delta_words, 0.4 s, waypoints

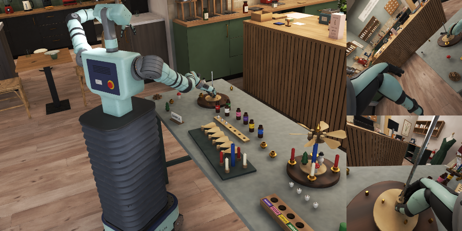R 187 879 1981, 31 89 35, 81 -5 -59, 10, tips 12 25 104, 18 49 105, 4 46 105. L -363 475 2241, 0 100 0, -89 0 -46, 81, tips 13 10 103, 18 -89 104, 3 -90 105. Base. Camera 928, -4 45 89, 100 10 0

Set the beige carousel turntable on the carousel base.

R down 1 open 6t500497500i499503500m500504500 L right 0 tipaway 0 B500500500
